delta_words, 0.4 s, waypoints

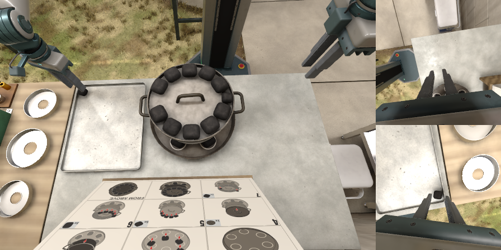R -446 567 372, 0 100 0, -95 0 32, 43. L 313 400 304, 0 100 0, 2 0 -100, 27. Camera 1426, -3 94 34, 100 3 0

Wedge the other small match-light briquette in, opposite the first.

R right 2 down 31 near 1 ccw 1 L right 0
